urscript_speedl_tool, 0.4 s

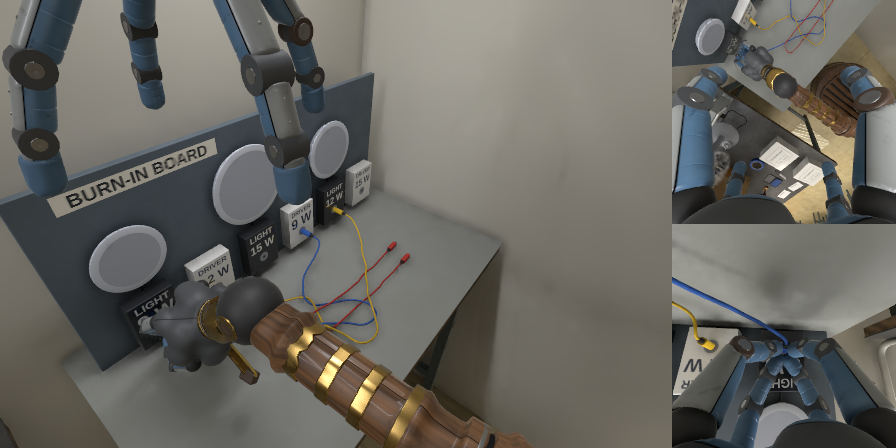R -273 544 403, -63 67 39, -78 -52 -35, 7, tips 0 -16 178, 16 4 177, 1 11 175, -10 -1 175. L -100 115 279, 0 100 0, 73 0 69, 195, tips 0 110 179, 110 0 179, 0 -110 179, -110 0 179. Camera 616, 1 60 80, 100 -2 0

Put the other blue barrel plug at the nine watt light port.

speedl(in_tool([-0.008, 0.002, 0.033, 0.00, 0.00, 0.00]), a=5) # right
rq_move(255) # right
set_thumb([0.000, 0.000, 0.000]) # right
set_index([0.000, 0.000, 0.000]) # right
set_middle([0.000, 0.000, 0.000]) # right
set_ring([0.000, 0.000, 0.000]) # right
speedl(in_tool([0.000, 0.000, 0.000, 0.00, 0.00, 0.00]), a=5) # left
rq_move(0) # left
set_thumb([0.000, 0.000, 0.000]) # left
set_index([0.000, 0.000, 0.000]) # left
set_middle([0.000, 0.000, 0.000]) # left
set_ring([0.000, 0.000, 0.000]) # left
